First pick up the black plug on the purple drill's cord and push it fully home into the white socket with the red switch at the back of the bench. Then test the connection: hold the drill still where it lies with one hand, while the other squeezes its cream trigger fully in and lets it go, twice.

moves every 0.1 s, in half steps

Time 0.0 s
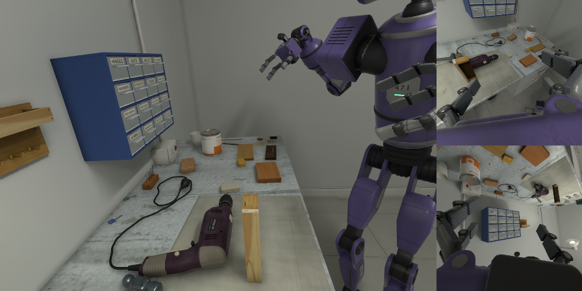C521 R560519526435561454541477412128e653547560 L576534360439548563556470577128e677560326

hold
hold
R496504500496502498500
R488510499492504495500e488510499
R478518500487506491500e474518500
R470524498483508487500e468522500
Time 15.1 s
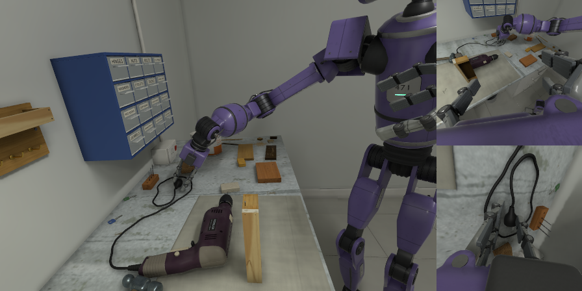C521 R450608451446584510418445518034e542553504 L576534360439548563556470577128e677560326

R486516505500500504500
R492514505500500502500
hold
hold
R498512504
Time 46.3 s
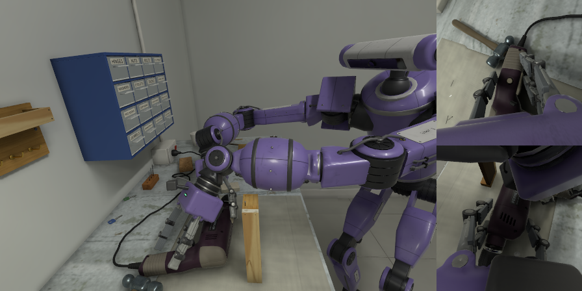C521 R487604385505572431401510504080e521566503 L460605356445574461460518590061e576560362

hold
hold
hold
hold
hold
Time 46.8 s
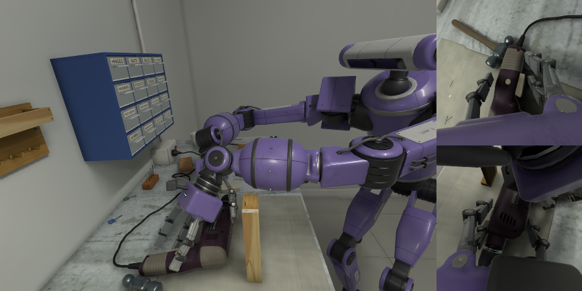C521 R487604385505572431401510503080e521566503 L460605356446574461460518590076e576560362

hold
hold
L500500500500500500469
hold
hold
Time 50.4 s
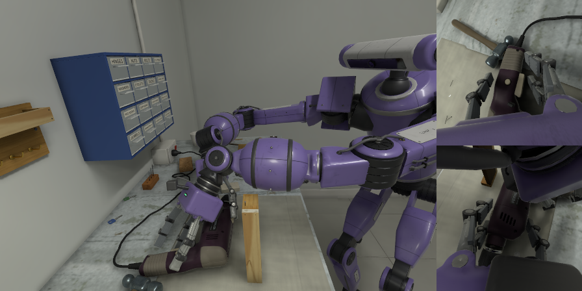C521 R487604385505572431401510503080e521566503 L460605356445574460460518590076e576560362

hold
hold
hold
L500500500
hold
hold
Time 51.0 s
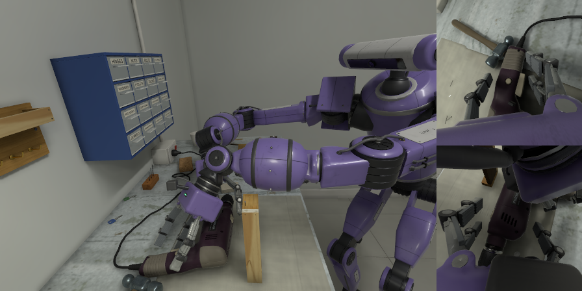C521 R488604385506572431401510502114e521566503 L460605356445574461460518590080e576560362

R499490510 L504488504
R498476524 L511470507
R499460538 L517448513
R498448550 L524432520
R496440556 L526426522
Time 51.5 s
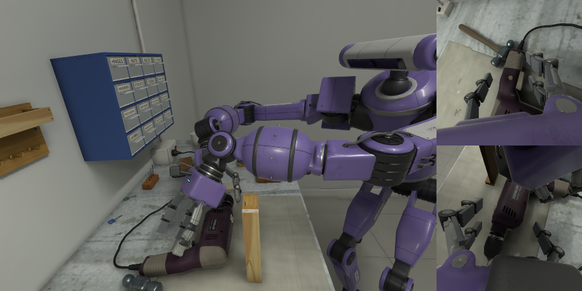C521 R487596393505572431401510503114e524560510 L464595359445574460460518590080e578556357

R496442556 L526426520
R496450546 L521438516
R497464534 L515452513
R498480520 L509474507
R499494508 L502490502
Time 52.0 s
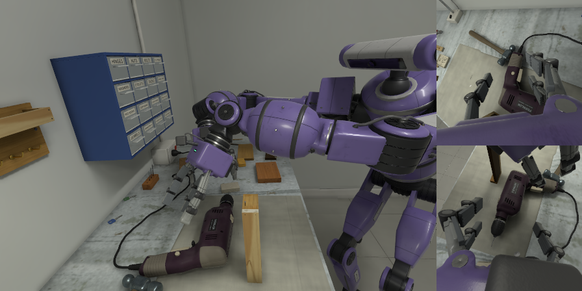C521 R486584404505572431401510502114e528550517 L469580363445574461460518590080e579548354

R500500500
hold
hold
hold
hold
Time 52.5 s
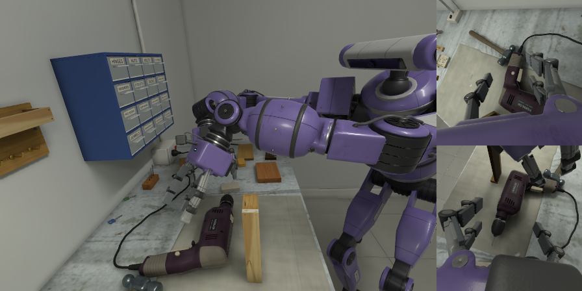C521 R486584405506572431401510502114e528550517 L469580363445574461460518590080e579548355

hold
hold
hold
hold
hold
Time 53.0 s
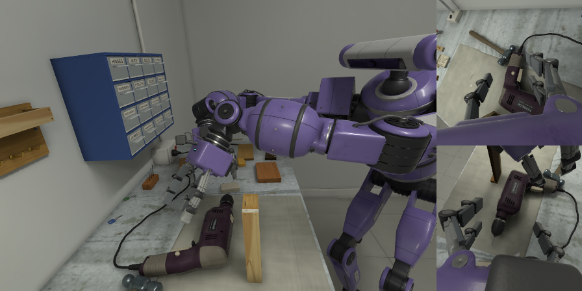C521 R486584404506572431401510502114e528550517 L469580363445574461460518590080e579548355

done
